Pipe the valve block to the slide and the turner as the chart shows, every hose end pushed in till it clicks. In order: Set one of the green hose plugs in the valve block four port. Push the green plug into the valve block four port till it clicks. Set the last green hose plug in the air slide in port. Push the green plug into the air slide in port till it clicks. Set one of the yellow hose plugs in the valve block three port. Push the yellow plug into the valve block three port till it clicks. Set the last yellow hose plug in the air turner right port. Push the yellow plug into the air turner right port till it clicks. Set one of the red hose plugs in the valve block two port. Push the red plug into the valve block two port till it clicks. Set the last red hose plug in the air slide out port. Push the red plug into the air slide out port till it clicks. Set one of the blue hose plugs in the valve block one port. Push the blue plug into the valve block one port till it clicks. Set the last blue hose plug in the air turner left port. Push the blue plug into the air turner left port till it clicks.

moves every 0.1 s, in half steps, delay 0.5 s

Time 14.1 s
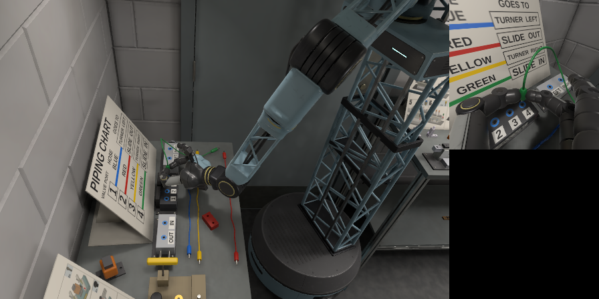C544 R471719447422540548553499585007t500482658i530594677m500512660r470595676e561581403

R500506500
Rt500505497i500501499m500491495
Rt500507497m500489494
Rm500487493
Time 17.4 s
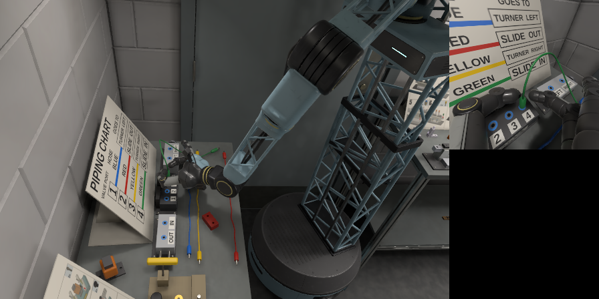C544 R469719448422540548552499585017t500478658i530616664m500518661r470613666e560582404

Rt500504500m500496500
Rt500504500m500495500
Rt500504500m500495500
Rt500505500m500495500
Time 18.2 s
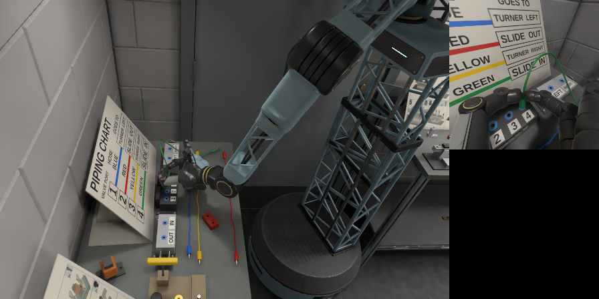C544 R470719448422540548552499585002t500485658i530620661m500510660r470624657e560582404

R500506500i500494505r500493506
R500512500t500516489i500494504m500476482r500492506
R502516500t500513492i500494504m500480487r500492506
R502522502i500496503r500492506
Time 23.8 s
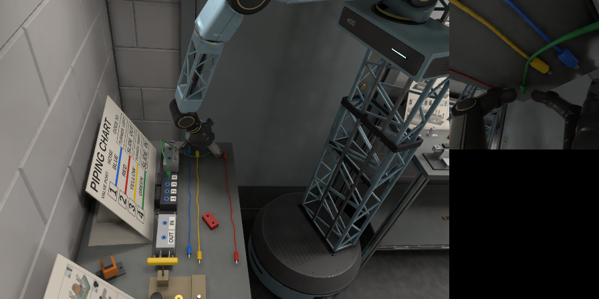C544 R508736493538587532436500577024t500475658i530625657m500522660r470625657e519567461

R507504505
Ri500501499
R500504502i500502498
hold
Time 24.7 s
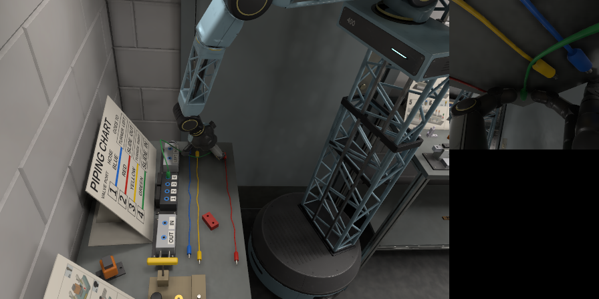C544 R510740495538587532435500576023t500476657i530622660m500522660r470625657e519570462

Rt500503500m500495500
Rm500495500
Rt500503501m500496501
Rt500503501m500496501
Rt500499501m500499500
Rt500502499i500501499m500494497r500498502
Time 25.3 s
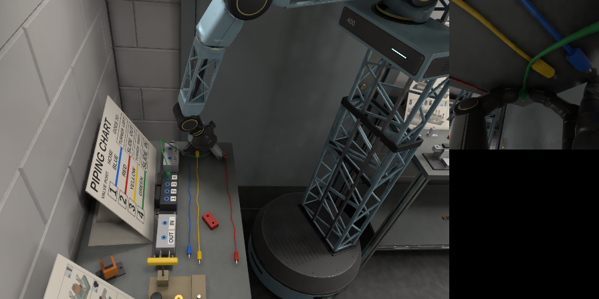C544 R510740495538587532435500576016t500479657i530622660m500518660r470625657e519570462

Rt500505497i500498502m500488493r500494505
Rt500508495i500494505m500485490r500491507
Ri500492506m500486492r500492507
R500498500t500510496i500491507m500484492r500492506
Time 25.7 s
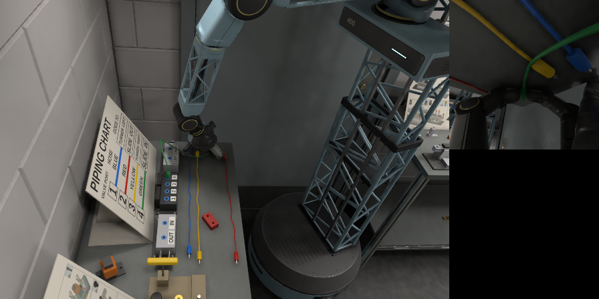C544 R510740495538587532435500576009t500481657i530621660m500514660r470625657e519570462

R500490500i500491507r500492506
R502480498m500484491r500492505
R500466498498500500500t500511494i500493505r500492505
R499440494495498505500r500493504
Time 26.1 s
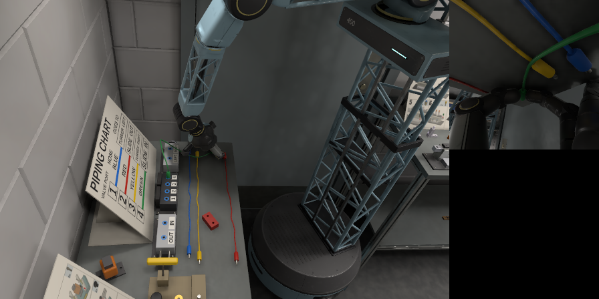C544 R510740495538587532436500576007t500482657i530620661m500512659r470619662e519570462

R496416485490496513500t500508496i500497502m500488493r500492504
R492412460484496522500t500505498m500493496r500493504
R486426437479496527500m500492495r500494503
R481446418479494529500m500493496r500495502
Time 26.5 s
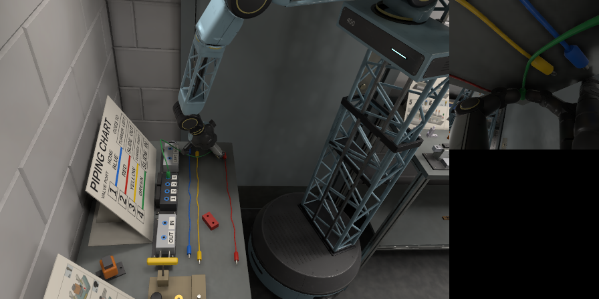C544 R510738495538587532436499577007t500482658i530613667m500512660r470610669e519568462

R478462411479494529500t500506497m500491495r500497501
R479472405477496531500t500505498i500499500m500492496r500497501
R478476407477498533500t500506497m500491495r500498501
R478480409478500535500t500507496i500499501m500489494
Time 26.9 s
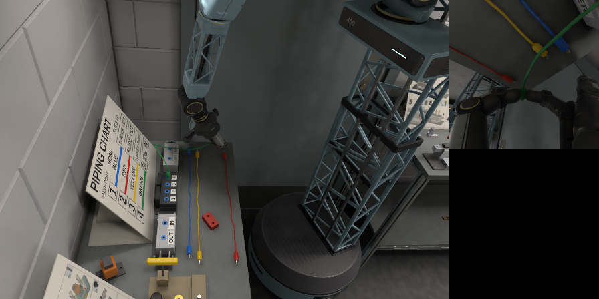C544 R509723491529592527434499575007t500482658i530608670m500512660r470601674e520549461

R478486411480502535500t500508496i500495502m500488493
R480488412480508535500t500509495i500495503m500486492
R481490416482512538500t500510494i500498501m500484490e517502454
R482492420484516538500i500496502e525510435
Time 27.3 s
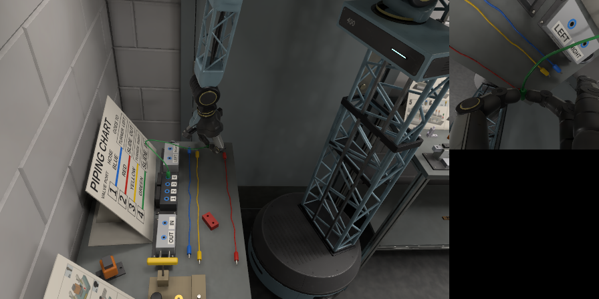C544 R504714473507599513432495573007t500482658i530607671m500512660r470596676e524533459

R484494424484518536500t500511494i500497501m500483490e530520424
R483494428486520536500e535528421
R484494433488524535500i500497501e540534417
R484496437491528533500i500496502
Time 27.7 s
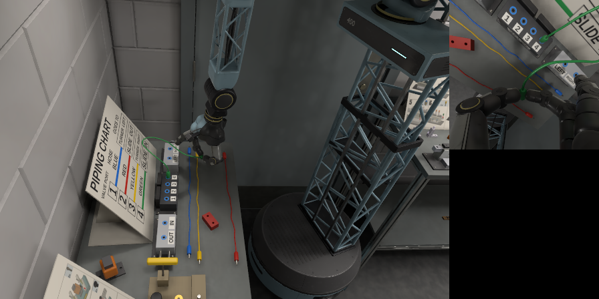C544 R499710454482598499435489575007t500482658i530602673m500512660r470594676e527528454

R484498437491530533500
R485498439491532531500
R483498441491534529500
R483498445492536527500
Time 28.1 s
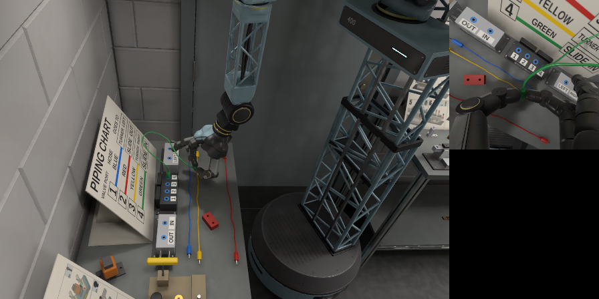C544 R494708437457590493449482584006t500482658i530599674m500512660r470594677e533530440

R483500445494538527500
R485500443494538525500
R485502443492540523500
R483502445492540523500
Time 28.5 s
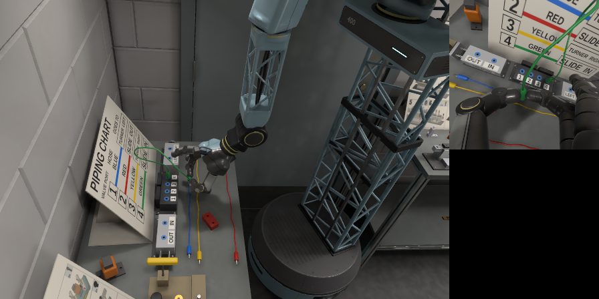C544 R491706424437578498472480594006t500482658i530596676m500512660r470594677e543537423

R481504444492540523500
R479508444493542521500
R474516447493542521500t500510494i500499500m500485491
R467530464493538519500t500509495m500486492
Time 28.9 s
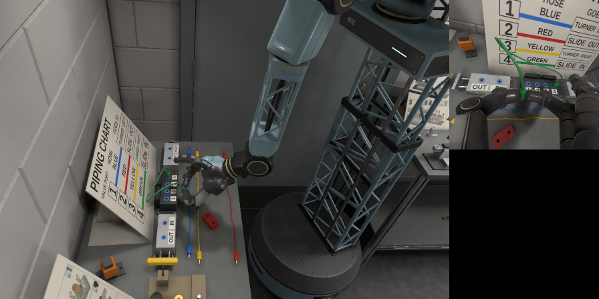C544 R487705413426566512500483599006t500482658i530595676m500512660r470594677e553545410

R464540486493532517500t500506497i500498500m500491496r500499500
R467540503494518511500m500490495
R476532510i500501500m500491495
R489516508i500501500r500501500
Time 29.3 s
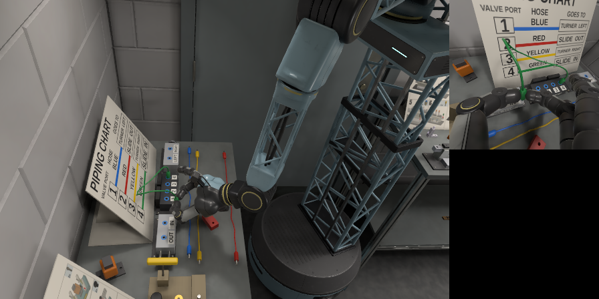C544 R483706402422555531531491595006t500482658i530595676m500512660r470594677e558557404

hold
Rm500491496
R500500500500500500500
hold
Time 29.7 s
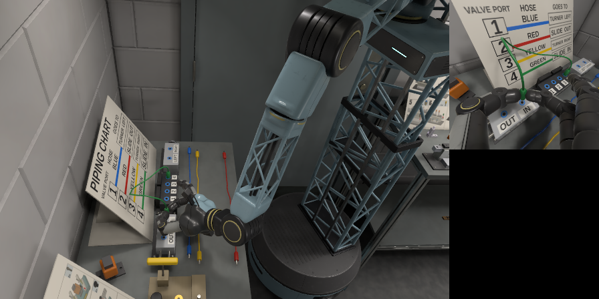C544 R476713398426548547553499585007t500482658i530593677m500512660r470593677e557575405

hold
R500514502500500498500
R500530502501500496500
R500532502
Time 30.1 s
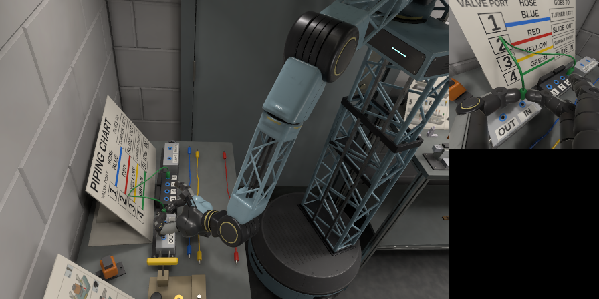C544 R475715399425548546553500585007t500482658i530594677m500512660r470594677e557577406

R502522502
R502514500
R502512500
R500512500
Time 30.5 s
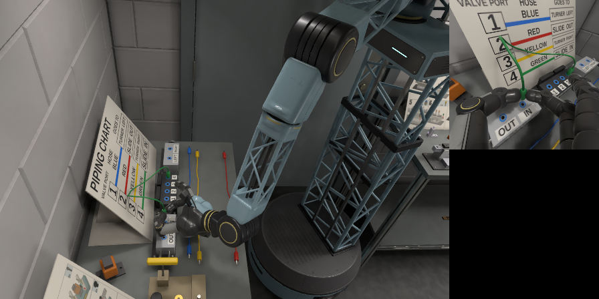C544 R475716399426548546553500585006t500482658i530594677m500512661r470594677e557578406

R500510500
hold
R500502500m500490494
Rt500508496m500488493
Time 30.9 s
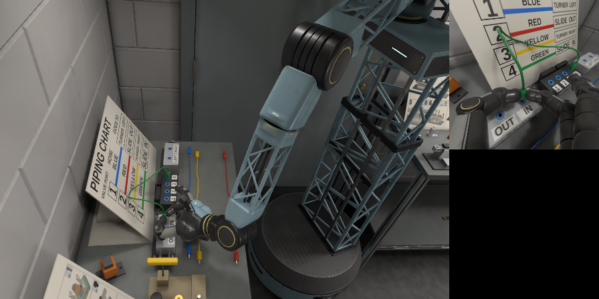C544 R475721399426549547553499585006t500482658i530594677m500512661r470594677e557583407

Rt500509495m500486492
R500502500t500511493i500502499m500482489r500502499
R500506500t500517489i500503498m500473481r500503498
R500512500t500520487i500502499m500469477r500502499
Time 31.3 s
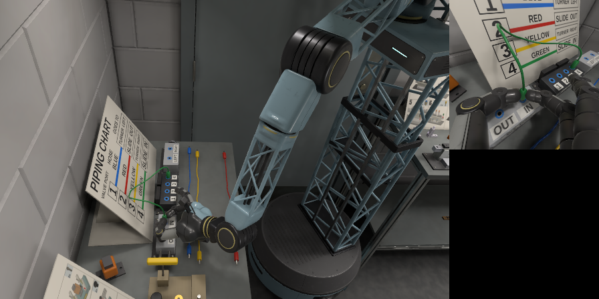C544 R475723399426549547553499585006t500482658i530594677m500512661r470594677e557585407

R500514500t500521486m500468476
R500514500i500499501r500499501
R502506500r500498501
R502502502t500516490m500474483
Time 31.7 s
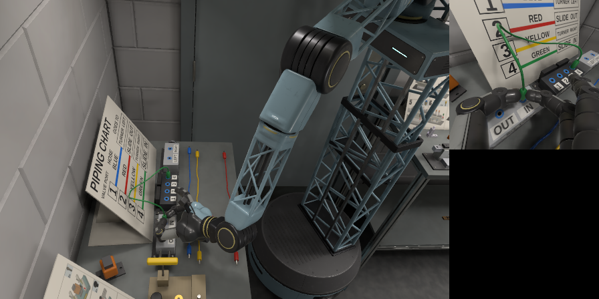C544 R475723399426549546553499585006t500482658i530594676m500512661r470594677e557585408

R500502502t500506497i500500499m500490495r500500499
Rt500499500i500501499m500499500r500502499
Rm500501500r500502499
Rt500499500
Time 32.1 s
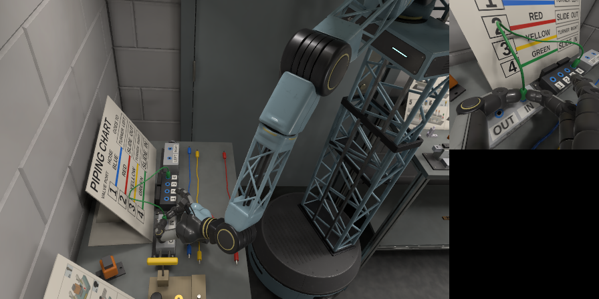C544 R475724399426549547553499585006t500483658i530596675m500512661r470597676e557587408

Rt500499500m500501500
R500500500t500496500m500503500
Rt500494499i500510495m500507499r500509495
Rt500495500i500519490r500516491
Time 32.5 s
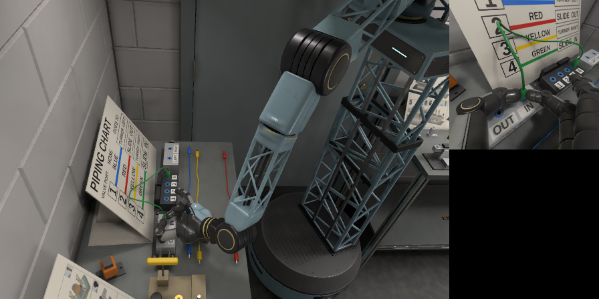C544 R475724399426549546553499585006t500483658i530595676m500512661r470595676e557587408

Rt500499500i500520488m500503499r500517490
R500498502t500502500i500516489r500515490
R497490504i500507495r500513490
R495480503t500502500i500506495r500510492
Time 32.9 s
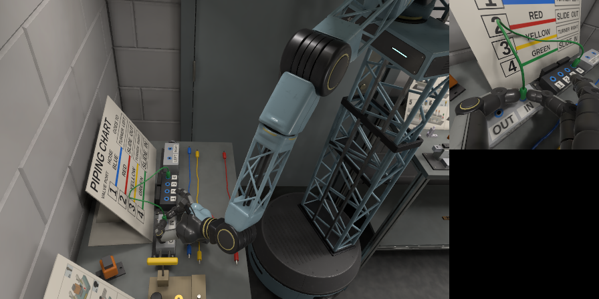C544 R475724399426549546553499585010t500481658i530596675m500514661r470597675e557587408

R493476503i500505495
R493476503i500505495r500503497
R495486503
Rr500501499
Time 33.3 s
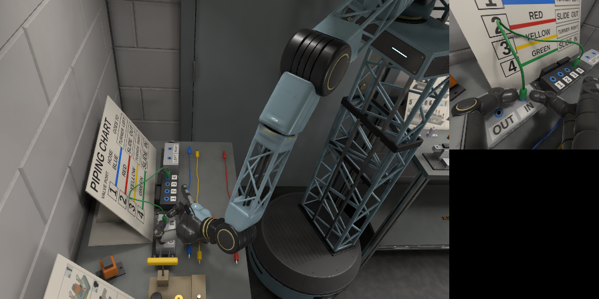C544 R475724399426549546553499585019t500477658i530616665m500519660r470614665e557587408

hold
Rt500503500m500497500
Rt500505500m500495500
hold
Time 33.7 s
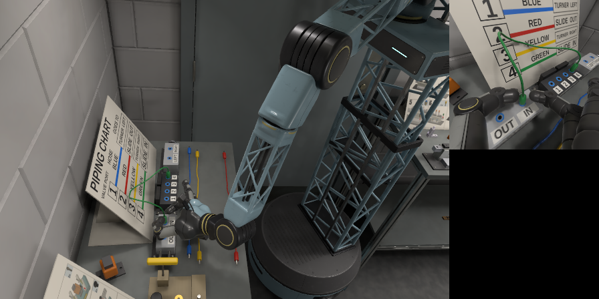C544 R474720400426549546553499585017t500479658i530622659m500519660r470623658e556582408

Rt500504500m500495500
Rt500503500m500495500
Rt500503500m500495500
Rt500504500m500495500
Rt500504500m500495500
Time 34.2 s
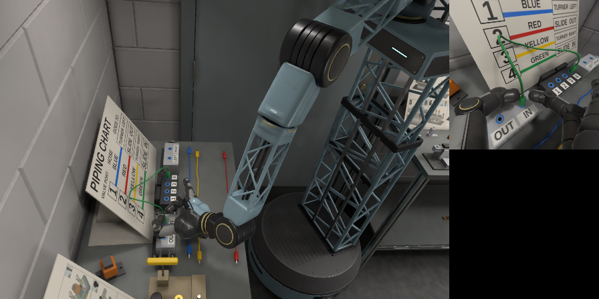C544 R473719400426549546553499585013t500481658i530624657m500517660r470624657e556582408

R500502500t500504500m500495500
R500510500t500500499m500497499
R500516500t500507495i500498502m500488492r500497503
R502520502t500514490i500495504m500477484r500495505
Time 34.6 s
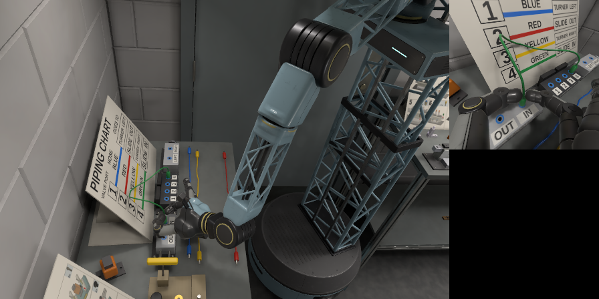C544 R473719400426549546553499585003t500485658i530624657m500511660r470624657e556582408

R502524502t500521486i500493506m500469476r500493506
R502526502i500492506r500492506
R502524502t500518489i500492506m500473481r500492506
Rt500516491i500492506m500476484r500492506
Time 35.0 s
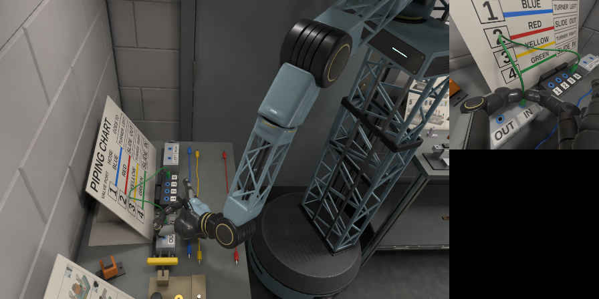C544 R473720400426549546553499585000t500486659i530624657m500510661r470624657e556582408

Rt500516490i500492505m500475483r500492505
Rt500515491i500492505m500477485r500492505
Rt500513493i500492505m500480488r500492505
R504514501t500511494i500497502m500482490r500497502
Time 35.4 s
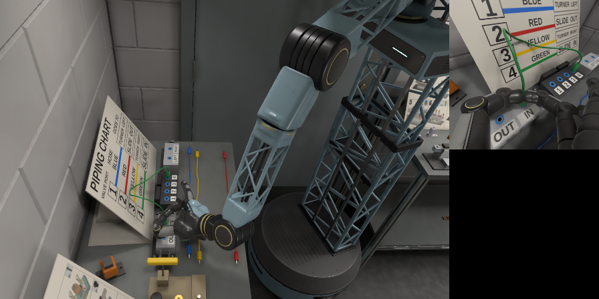C544 R473721400426549547553499585000t500490656i530618662m500505657r470617663e556585408

R502502500t500503498i500507496m500494497r500507496
R507492497t500494501i500515490m500507502r500516489
R518486491t500490502i500515489m500512503r500516489
R537468484502500500500t500490501i500513490m500513502r500512491
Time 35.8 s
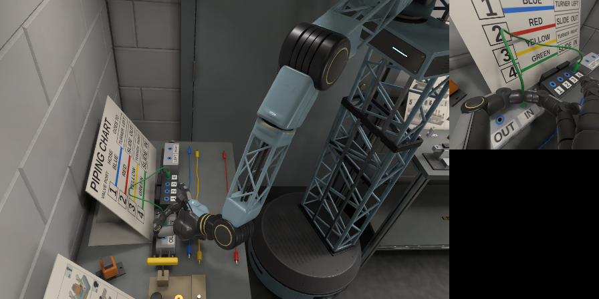C544 R473721400426549546553499585000t500489656i530608669m500506657r470608669e556584409

R560444479504498499500m500509501r500507494e523432471
R565434500507498493500t500499500m500501500e519416473
R556440539515498484500t500498500m500502500
R538460579520498479500t500497500m500503500
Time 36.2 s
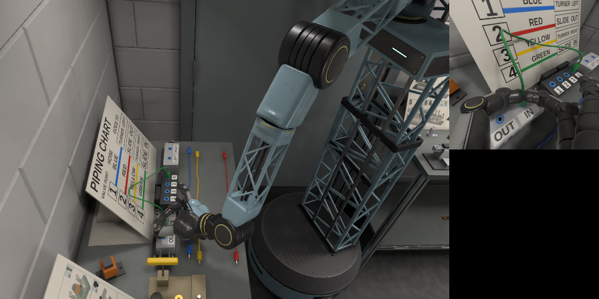C544 R473721400427550546553499585000t500488657i530612667m500507658r470612667e555583408

R521484607518500479500
R509502621512504478500t500497500
R501510624505506479500
R497516623499506480500
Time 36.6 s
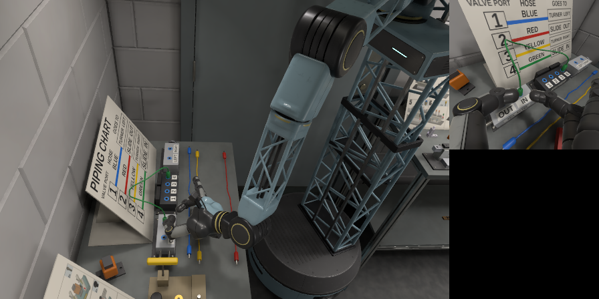C544 R484711397427550546551496586018t500479658i530625657m500520660r470624658e559571403

R497518623495502481500
R497520621493496481500e455474554
R495520619491492482500
R495520617491486482500
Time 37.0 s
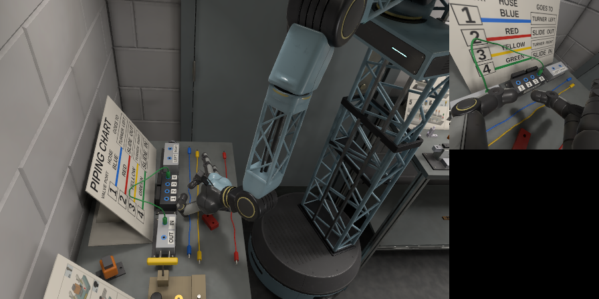C544 R490707416434555551548479585023t500476658i530625657m500522660r470624657e553558408

R495520619490482484500
R495522617490480484500
R496526615490480486500
R494530611490480488500
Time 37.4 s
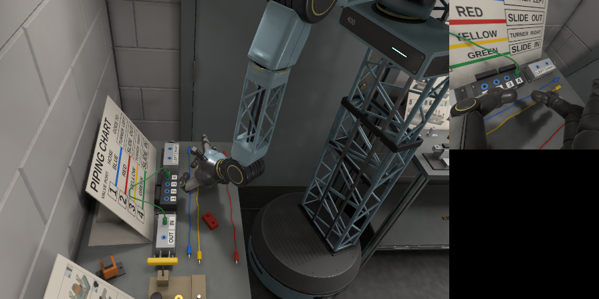C544 R489711442442564550545475586024t500475658i530625657m500523660r470624657e543552419

R495538605489484490500
R498540579491490492500
R500540540494494497500
R499528508
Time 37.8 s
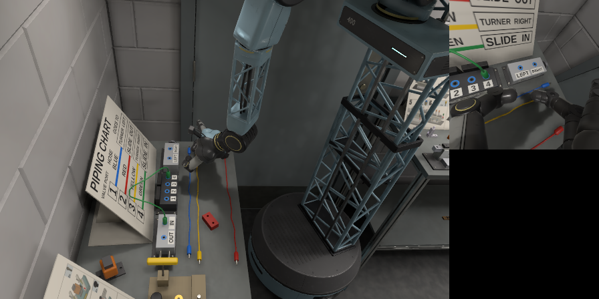C544 R488716466444574538532476592024t500475658i530625657m500523660r470624657e533549433

R500514498
hold
hold
hold
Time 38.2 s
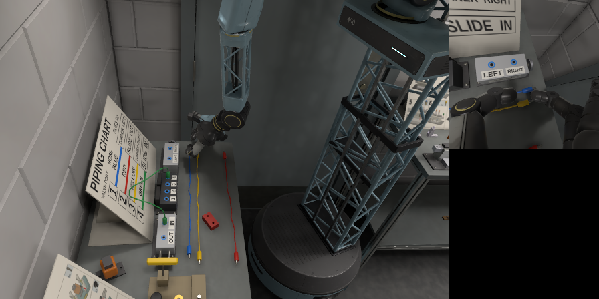C544 R487723487446580527520480596024t500475658i530625657m500523660r470625657e522553456

R501512504
R502524511
R504530515
R504530513
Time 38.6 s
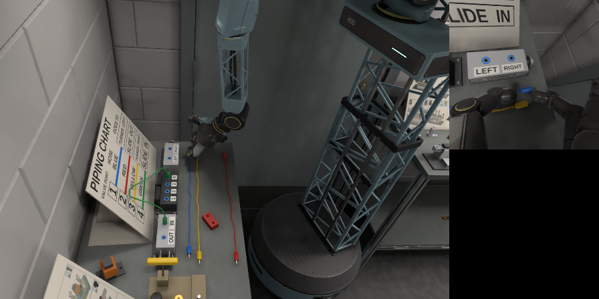C544 R487727488446580526518481597024t500475658i530625657m500523660r470625657e520557459

R505530507
R502530502
R502526500e503526492
R502518500e503518492
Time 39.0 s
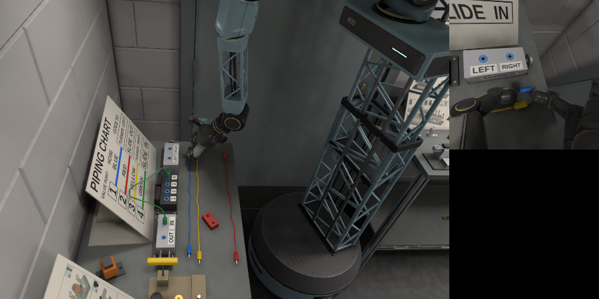C544 R488729489446580526518481596024t500475658i530625657m500523660r470625657e520559460

R512508498
R525502498
R535500497
R541502498
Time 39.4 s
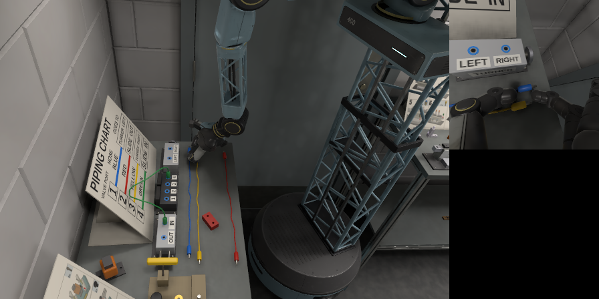C544 R488736490446580526518481596024t500475658i530625657m500523660r470625657e519566461

R543502497t500500501
R545500497
R545500497
R545502497
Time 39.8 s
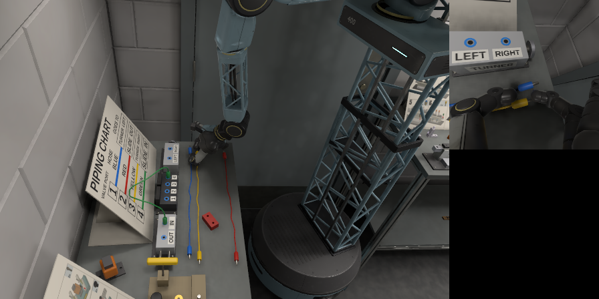C544 R490738490446580526518482597024t500475657i530625657m500523660r470625657e520568460

R545502497
R543500499t500499500
R527500498
hold
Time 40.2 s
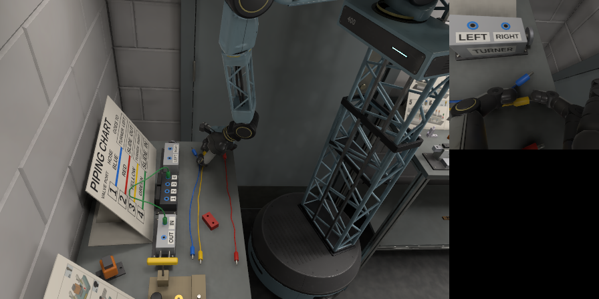C544 R499738490446580526518482597024t500475658i530625657m500523660r470625657e520569460

R502502500
hold
hold
R500500500
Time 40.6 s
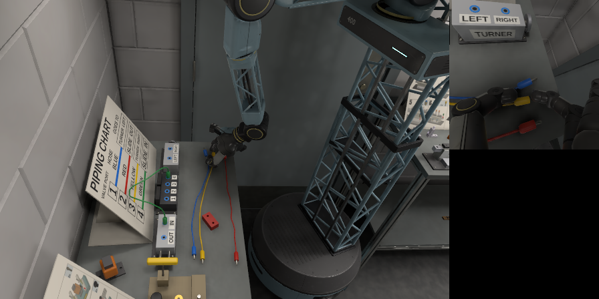C544 R508738489446580525519482597024t500476658i530625657m500523660r470625657e520570459

R500492500501494496500e501488496
R500482500499488492500e498472502
R500470500497478483500
R500462500496470475500
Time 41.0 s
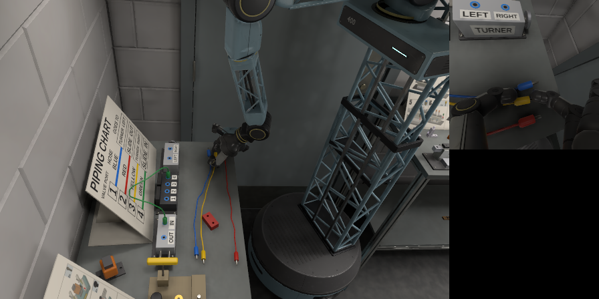C544 R509738489446580526519482597024t500475658i530625657m500523660r470625657e521571459

R498460500497462469500
R500462498497460467500
R501464494501458468500
R501466492503458468500
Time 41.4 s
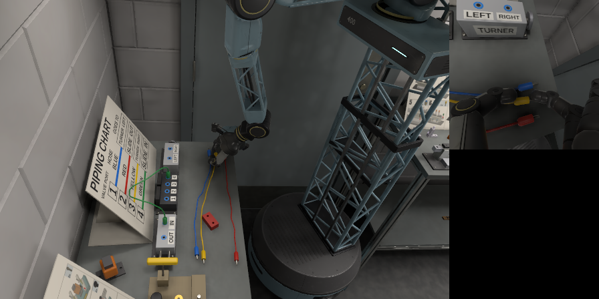C544 R509736489447582523514482597025t500475658i530625657m500523660r470625657e520568459

R500468488505458466500
R500468490507458467500
R502470490511458467500
R502470488515458470500
